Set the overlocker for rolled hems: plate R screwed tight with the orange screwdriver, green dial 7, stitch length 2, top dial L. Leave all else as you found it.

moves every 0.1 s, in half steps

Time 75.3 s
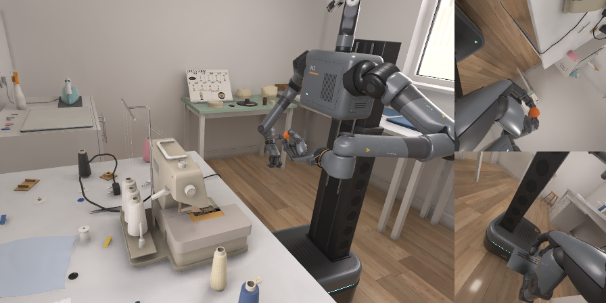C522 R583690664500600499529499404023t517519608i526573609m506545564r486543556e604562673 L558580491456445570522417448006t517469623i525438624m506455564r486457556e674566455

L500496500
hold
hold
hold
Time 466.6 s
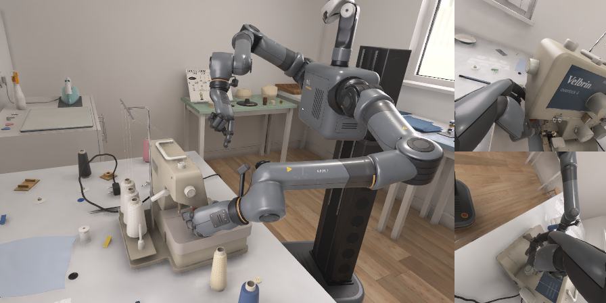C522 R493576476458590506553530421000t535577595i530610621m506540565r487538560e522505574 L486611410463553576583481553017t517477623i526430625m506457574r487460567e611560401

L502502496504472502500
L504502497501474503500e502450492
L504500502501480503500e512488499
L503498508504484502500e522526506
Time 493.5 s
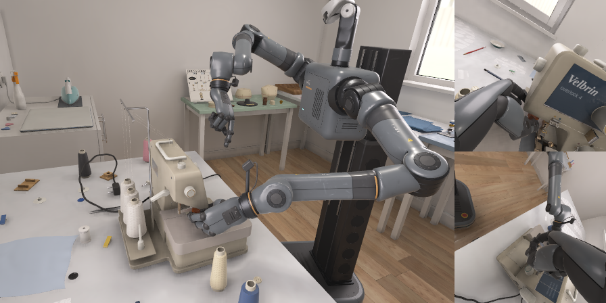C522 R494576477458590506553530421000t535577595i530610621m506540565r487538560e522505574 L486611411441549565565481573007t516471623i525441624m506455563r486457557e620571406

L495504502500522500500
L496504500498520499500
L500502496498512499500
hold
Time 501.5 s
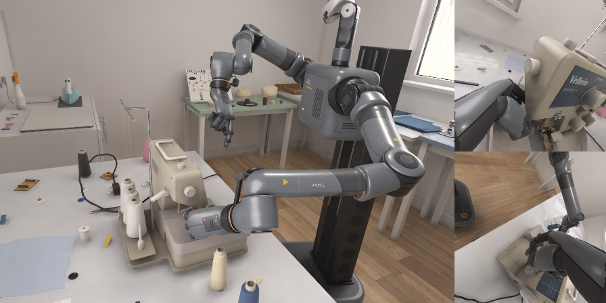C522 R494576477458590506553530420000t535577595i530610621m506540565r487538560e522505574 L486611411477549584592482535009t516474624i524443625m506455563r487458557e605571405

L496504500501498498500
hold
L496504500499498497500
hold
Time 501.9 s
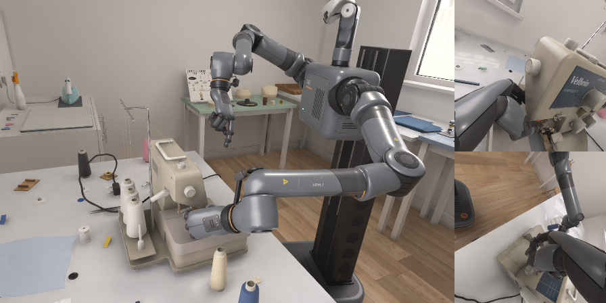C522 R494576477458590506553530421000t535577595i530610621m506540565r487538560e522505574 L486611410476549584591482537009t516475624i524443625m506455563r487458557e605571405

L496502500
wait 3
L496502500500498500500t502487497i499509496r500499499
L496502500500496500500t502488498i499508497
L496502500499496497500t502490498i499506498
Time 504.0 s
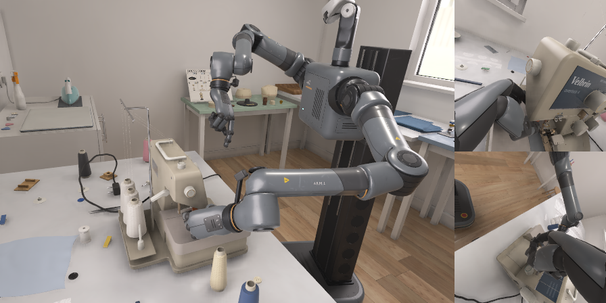C522 R494576477458590506553530420000t535577595i530610621m506540565r487538560e522505574 L485611410473549583590482540010t516475624i524442625m506456569r487459561e606570404

hold
hold
hold
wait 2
Lt501497500i500502500
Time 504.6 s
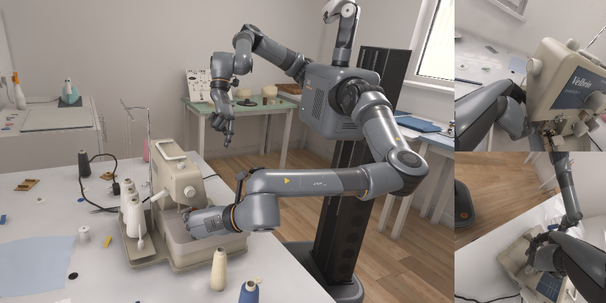C522 R494576476458590506553530421000t535577595i530610621m506540565r487538560e522505574 L485611410472549583590482541010t516475624i524442625m506456569r487459561e606570404

L497500501499498497500t500501500i500501500
L499498502i500499500
L501498503501498498500t500501500i500498500
R500500500 L503498504500498500500t500501500i500497500
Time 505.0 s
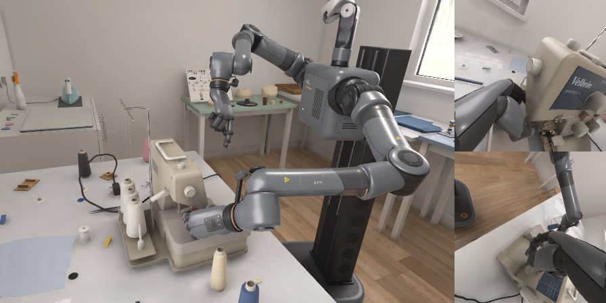C522 R493576477458590506553530420000t535577595i530610621m506540565r487538560e522505574 L485611410471549583589481542013t516477624i525441625m506456569r487459561e607569404

L503498504500494500500t501502500i501497500
L504498500498484499500t501506500i501490500m500500502r500501502e520472490
L506500501498476499500t501505500m500500504r500501504
L506500501500472500500t501501500m500500505r500501504
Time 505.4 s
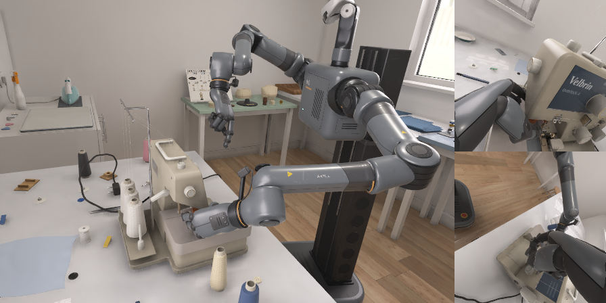C522 R493576477458590506553530420000t535577595i530610621m506540565r487538560e522505574 L486611410461549578583481553022t517482624i525432625m506456571r487460563e611564402

L504500502500470500500t500497500i500497500r500500504
L504500502500472500500t500496500m500500502
L504500502500480500500m500500501
L502498505502486501500m500500501e520522505
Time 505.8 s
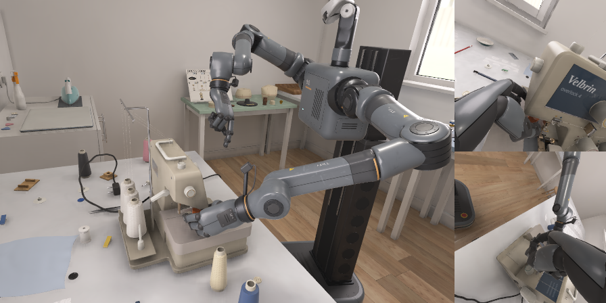C522 R493576477458590506553530420000t535577595i530610621m506540565r487538560e522505574 L486611411449550570573481566019t517478624i526430625m506456574r487460566e612551400

L502500505502486501500
L502498501502486501500
L503500499500486500500
L502498501500484500500
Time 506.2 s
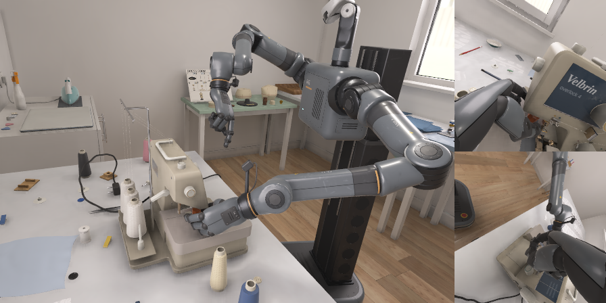C522 R494576476458590506553530421000t535577595i530610621m506540565r487538560e522505574 L487611411442549565566481573019t517478624i526430625m506456575r487460567e619564403

L502500501500478500500
L504500502500474500500
L504498502499482502500
hold
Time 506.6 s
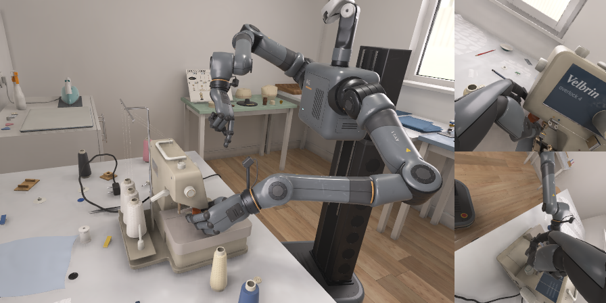C522 R494576476458590506553530420000t535577595i530610621m506540565r487538560e522505574 L487611411433549556555482582019t517478624i526430625m506456575r487460567e623580411

hold
hold
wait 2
L500500500500498500500t500496500i500503500
L500500500500496500500t500496499
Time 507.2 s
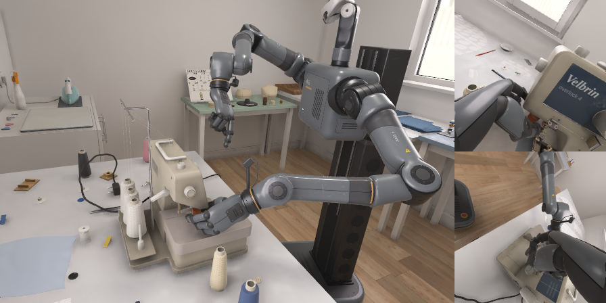C522 R494576476458590506553530420000t535577595i530610621m506540565r487538560e522505574 L487611411433549555554482582018t517477624i526430625m506456575r487460567e623581412

L501500503500490500500t500492499i499507499m500500498r500500498
L501498503500486500500t500499500i500501500m500500501r500500501
L501500503500484500500t500496499i499504499m500500499r500500499
L501500503500486500500t500501500i500499500m500500501r500500501
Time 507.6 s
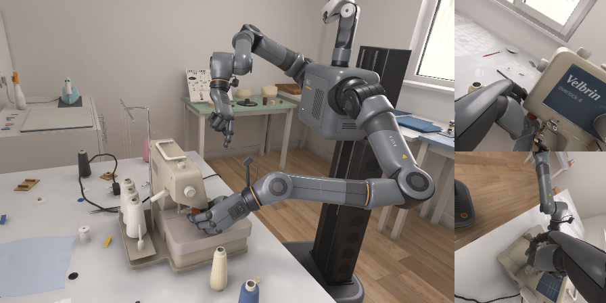C522 R494576476458590506553530420000t535577595i530610621m506540565r487538560e522505574 L487611411428549549547481587011t517472623i525435624m506456575r487460566e623587417

L501500503500490500500t500497499i500503499m500500499
Lt501493498i500507498m500500497r500500498
R500500500 Lt501489498i499511497r500500497
Lt501490498m500500497
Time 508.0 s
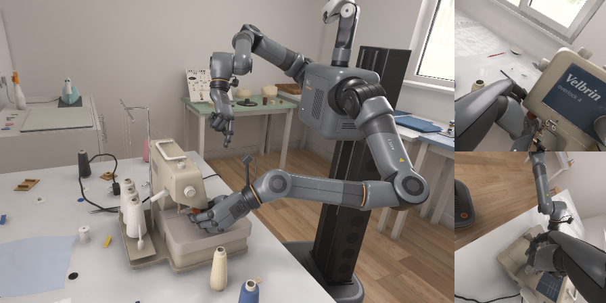C522 R493576476458590506553530420000t535577595i530610621m506540565r487538560e522505574 L487611411426549546543481589007t517470622i525437624m506456572r487460565e623590419

Lm500500497r500500497
Lt501493498i499506498m500500497r500500497
Lt502496499i500504499m500500497
Lt501498500i500502500m500500497r500500497
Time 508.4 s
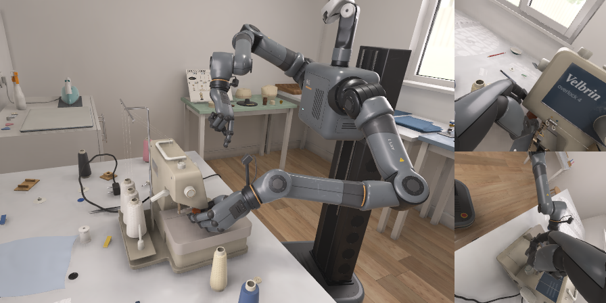C522 R493576476458590506553530420000t535577595i530610621m506540565r487538560e522505574 L487611411426549546543481588007t516470623i525438624m506456568r487460561e623590419

Lt501499500i500501500r500499498
L502500501500502500500t501500500i500501500m500499500r500499499
L502500501500504500500i500499500m500500502r500500502
L501500503500504500500m500500503r500500503
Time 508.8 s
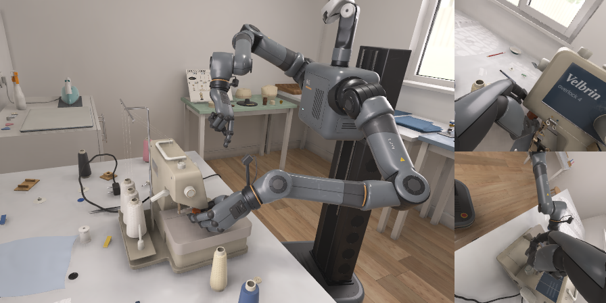C522 R493576476458590506553530420000t535577595i530610621m506540565r487538560e522505574 L487611411427549547544481588009t517471623i525436624m506456567r487459560e623589419

Lt500499500i500501500m500501503
L499498502500502500500i500501500m500500503r500500502
Lt499500500r500501502
Lm500500502
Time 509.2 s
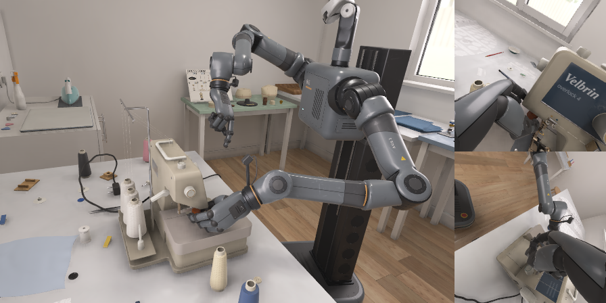C522 R493576476458590506553530421000t535577595i530610621m506540565r487538560e522505574 L487611411427549548545481587009t517471623i525436625m506456571r487459563e623589418

L502500501
Lt501500500r500500501
Lm500500501
hold
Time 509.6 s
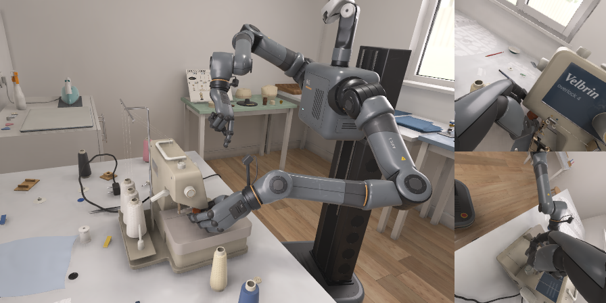C522 R493576476458590506553530420000t535577595i530610621m506540565r487538560e522505574 L487611411427549548545481587009t517471623i525436625m506456573r487460564e623589418

Lr500500501
Lt500499500i500502500
Lt500494499i499506498m500500499r500500499
L498500499500498500500t501490498i499510497m500500497r500500497
Lt501488497i499511496
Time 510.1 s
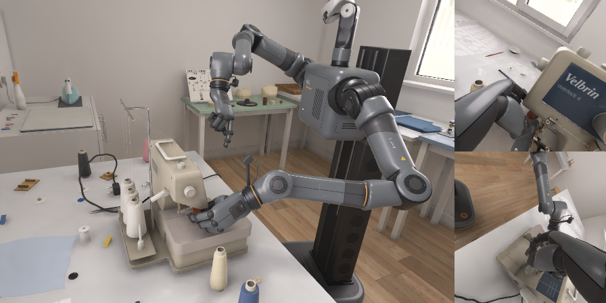C522 R493576476458590506553530420000t535577595i530610621m506540565r487538560e522505574 L487611411427549548545481587007t517470623i525438624m506456572r487460564e623589418

Li499511497m500500497r500500497
Lt501488497m500500497r500500497
Lt502488497m500500497
Lm500500497r500499497
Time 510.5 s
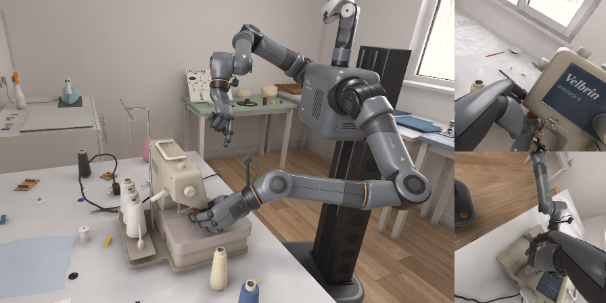C522 R493576476458590506553530420000t535577595i530610621m506540565r487538560e522505574 L487611411427549548544481588006t516470623i525438625m506456568r487460560e623589418

hold
Li499511496m500500497r500499498
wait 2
Lm500499499r500499499
L500502500
hold
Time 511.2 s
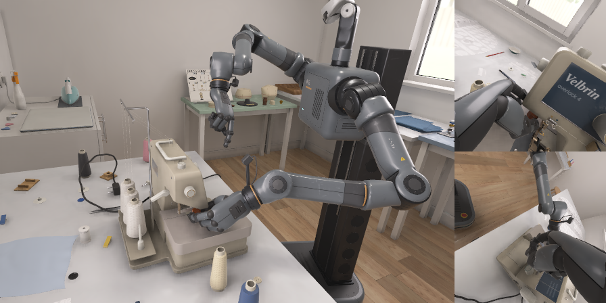C522 R493576476458590506553530420000t535577595i530610621m506540565r487538560e522505574 L487611411427549548545481588007t516470623i525438624m506455563r486458557e623589418

L500502500500504500500
L498504499500512500500
L497504496500522500500
L497504496500532500500
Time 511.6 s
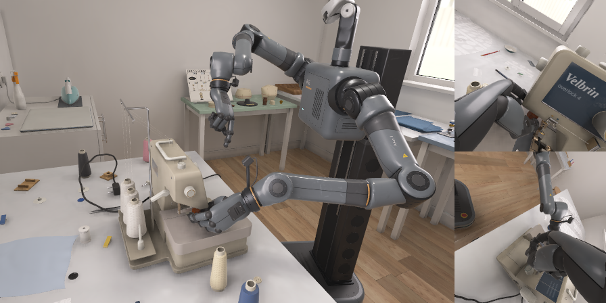C522 R494576477458590506553530420000t535577595i530610621m506540565r487538560e522505574 L487611411431549554552482583007t517470623i525438624m506455563r486458557e623584414

L495504497501536498500
L495504497501532498500
L492506512503530499500
L493506505500524500500e428348461
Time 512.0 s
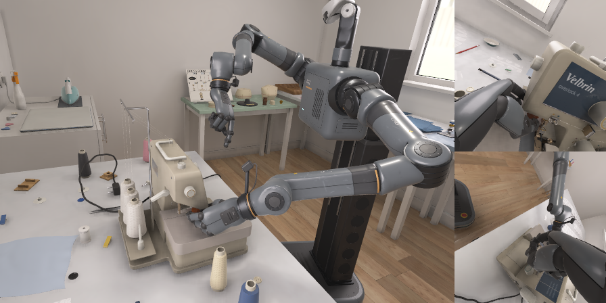C522 R494576476458590506553530421000t535577595i530610621m506540565r487538560e522505574 L486611413446548569571481568007t517470623i525438624m506455563r486458557e616559402

Re500500500 L492504485497514501500e428372479
L493500481496510500500e443420495
L503500493498512499500e460450501
L507498495501514498500e475470501
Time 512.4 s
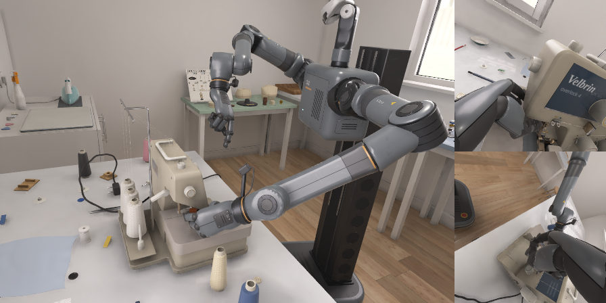C522 R493576477458590506553530420000t535577595i530610621m506540565r487538560e522506574 L485611411453549573577483561007t517470623i525439624m506455563r486458557e604539399

L504500497501514498500e482490500
L499502502500516500500
L496500503502524501500
L495500502500532500500
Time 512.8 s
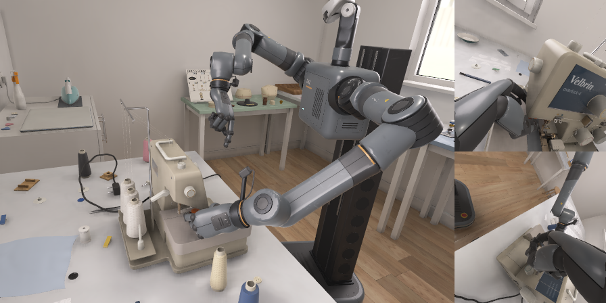C522 R494576476458590506553530421000t535577595i530610621m506540565r487538560e522505574 L486611410463549579584482550007t516470623i525439624m506455563r486458557e599538399

L493502501500534500500
L496502500501528498500
L498500499501516498500
L497500501
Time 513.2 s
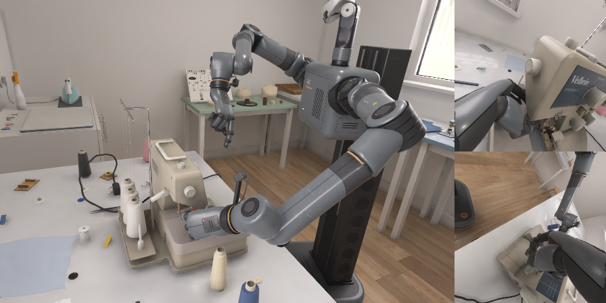C522 R494576476458590506553530421000t535577595i530610621m506540565r487538560e522505574 L486611411480549585592481533007t515470623i525439624m506455563r486458557e592541400

hold
hold
hold
L499500502498498499500t504489497i499508497
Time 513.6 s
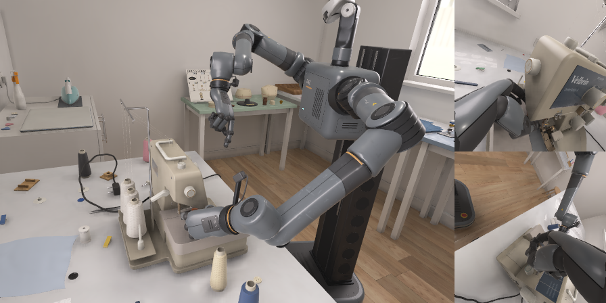C522 R494576476458590506553530421000t535577595i530610621m506540565r487538560e522505574 L486611411480549585593481533007t515470623i525439624m506455563r486458557e592542400

L499500502498494499500t504491498i500507498
R499500502 L499500502500492500500t504492498i500505498
R500500500 L501500503500494500500t503493499i499505499
Lt503494499i500504499
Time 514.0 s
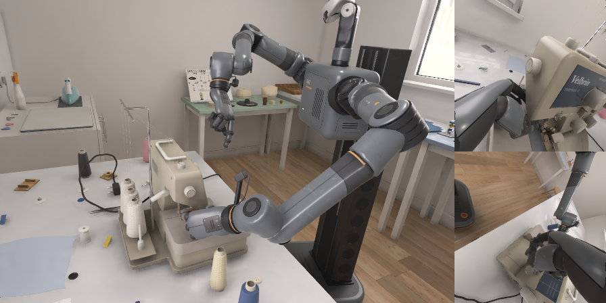C522 R494576476458590506553530421000t535577595i530610621m506540565r487538560e522505574 L486611411476549584591482537007t516470623i525438624m506455563r486458557e594541400

L499498502498498499500t502495499m500500501
L499498502r500500501
hold
Lt502496499m500500501
Lm500500502r500500501
Li500504499
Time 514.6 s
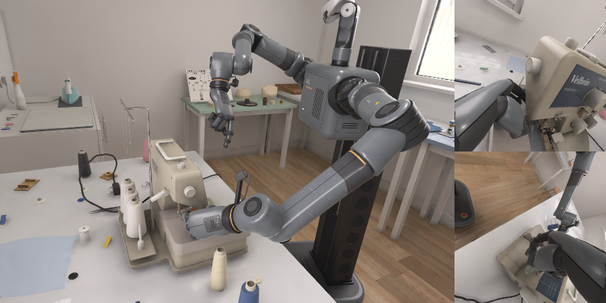C522 R493576476458590506553530421000t535577595i530610621m506540565r487538560e522505574 L486611411475549584591482538007t516470623i525437625m506455566r487458558e594540399

Lr500501501
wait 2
Lt501498500i500502500
L499498502501498498500t500500501i500501500r500499500
Lt500501500i500499500
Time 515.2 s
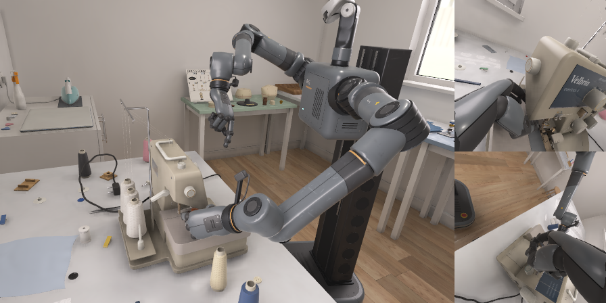C522 R493576476458590506553530421000t535577595i530610621m506540565r487538560e522505574 L486611411475549584591482538008t516471623i525437625m506455566r487458559e594540399

L499498502498498499500t501501500i500498500
L500498500498496499500t501502500i500497500
L500496500498494499500t501503500i500497500
L502496501500488500500t502506500i501495500m500501503r500501503
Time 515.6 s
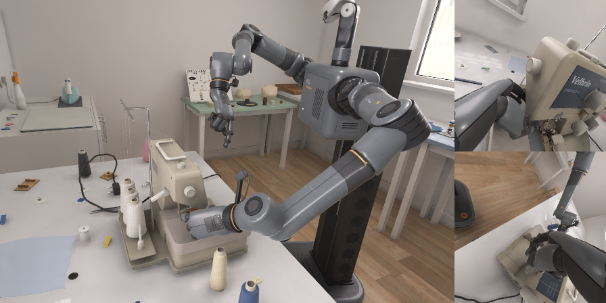C522 R493576476458590506553530421000t535577595i530610621m506540565r487538560e522505574 L486611411473549583590481540012t515473624i525434625m506455566r487458559e595540399

L504496502500478500500t502506500m500501505r500501505
L504498500498472499500t502505500m500501506r500502506
L504500500498470499500t501502500m500500505r500501505
L503500499500474500500t500499500
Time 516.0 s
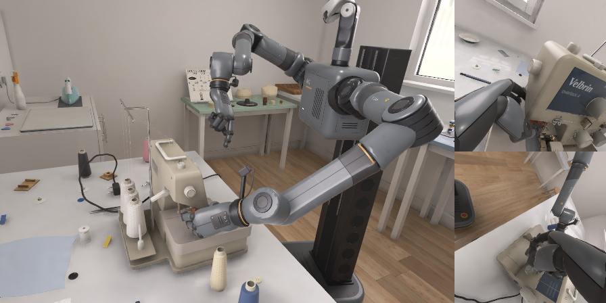C522 R493576476458590506553530420000t535577595i530610621m506540565r487538560e522505574 L486610410458549576581482556019t517479624i526430625m506456573r487460565e601538399

L506504505501482498500m500500502
L500508522502490496500r500500501
L500504513501488498500m500500501e547574503
L504498497500478500500e572610512
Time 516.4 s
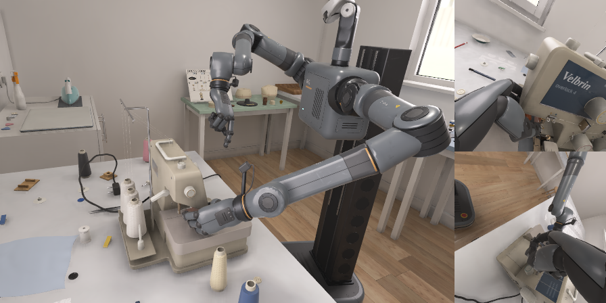C522 R493576476458590506553530420000t535577595i530610621m506540565r487538560e522505574 L485611413451549572574480564018t517478624i526430625m506456574r487460567e609546399

L509498486497468501500e576628528
L507498490499466502500
L504498495501468503500
L503498499499480502500
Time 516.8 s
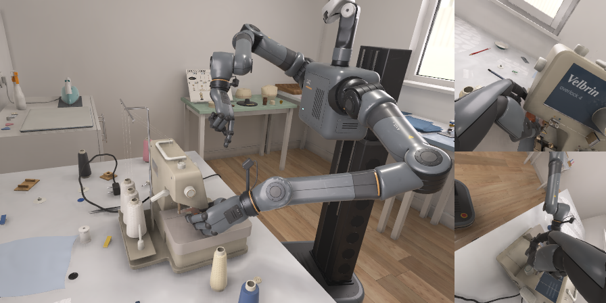C522 R494576476458590506553530421000t535577595i530610621m506540565r487538560e522505574 L487611411436549559558481579018t517478624i526430625m506456575r487460567e621570406

L499498502500492500500
hold
R500500500
hold
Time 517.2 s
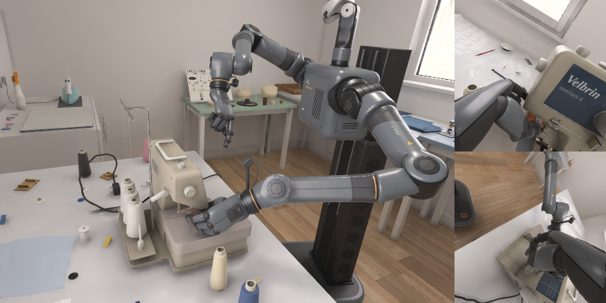C522 R493576476458590506553530421000t535577595i530610621m506540565r487538560e522505574 L487611411434549556555481582018t517478624i526430625m506456575r487460567e622573408

hold
hold
L501496498
L504494497
L512494493
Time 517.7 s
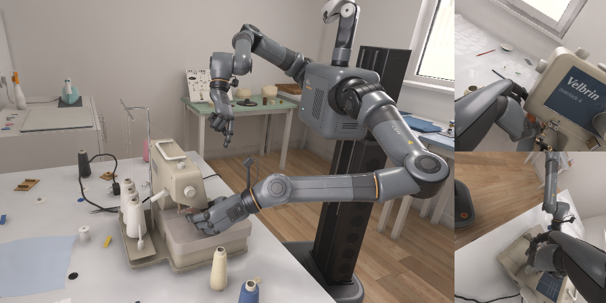C522 R493576476458590506553530421000t535577595i530610621m506540565r487538560e522505574 L487610410434549556555481581018t517478624i526430625m506456575r487460567e622572407

L519496489
L528496484
L537498483
L539500483
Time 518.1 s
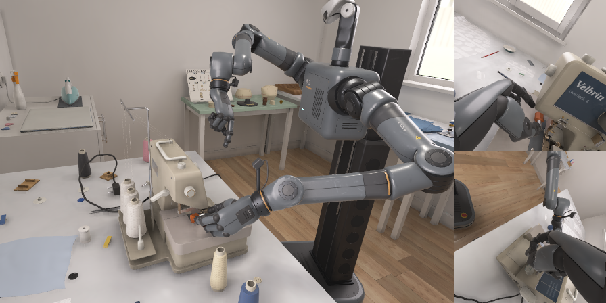C522 R493576476458590506553530420000t535577595i530610621m506540565r487538560e522505574 L494610407434549556555481582018t517478624i526430625m506456575r487460567e627568407

L535500488
L520500494
L508500497
hold
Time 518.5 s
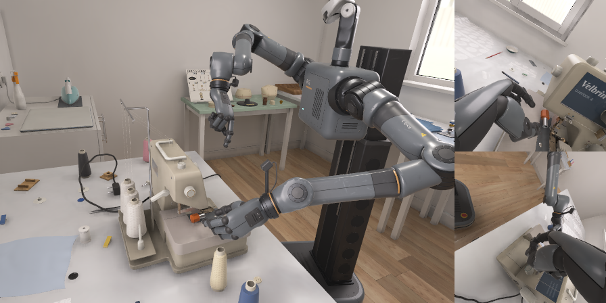C522 R493576476458590506553530420000t535577595i530610621m506540565r487538560e522505574 L498610405434549556555481581018t517478624i526430625m506456575r487460567e632566407

hold
hold
hold
L495502502494506495500t500505500i501494500
L488504501487510489500t500508500i501491500
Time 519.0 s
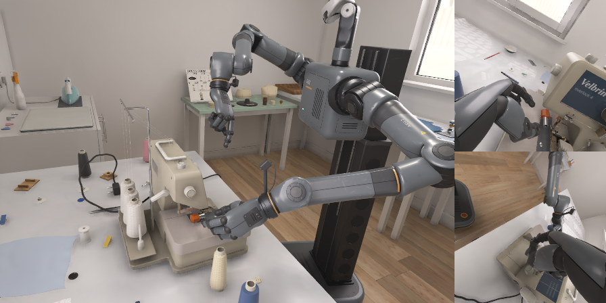C522 R494576476458590506553530420000t535577595i530610621m506540565r487538560e522505574 L497610406436553556557482580022t517480624i526427625m506456575r487460567e630564406

L484504501485514486500
L483504503483516485500
L482506505483516485500i500499500
L482508505483514485500
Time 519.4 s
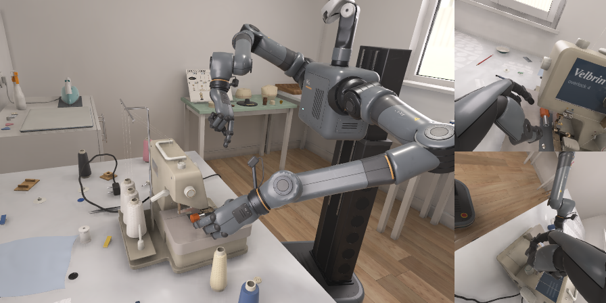C522 R493576476458590506553530420000t535577595i530610621m506540565r487538560e522505574 L494612406449566556564485576030t517485624i526421625m506456575r487460567e622552401

L481508507485514486500
L483510507486512487500
Le471480495
L497502501497502496500
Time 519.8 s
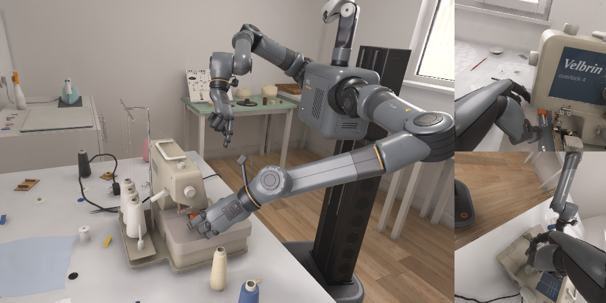C522 R493576476458590506553530420000t535577595i530610621m506540565r487538560e522505574 L491614407458573553567486573030t517486624i526421625m506456575r487460567e614546400

hold
hold
hold
hold
L497500512
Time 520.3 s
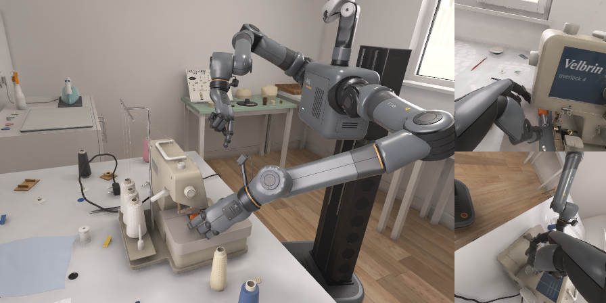C522 R493576476458590506553530421000t535577595i530610621m506540565r487538560e522505574 L491614407458574553567486572030t517486624i526421625m506456575r487460567e613545399

L492500521499502502500
L488500521
L488502516
L491500514
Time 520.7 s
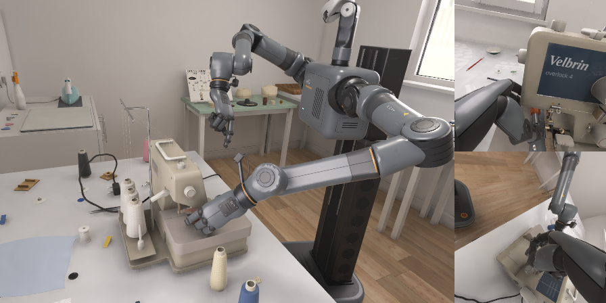C522 R493576476458590506553530420000t535577595i530610621m506540565r487538560e522505574 L489614411458573553568487572030t517486624i526421625m506456575r487460567e613549400

L496500509
L498500504
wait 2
Lt500497500i500503500
Lt500495500i499505500
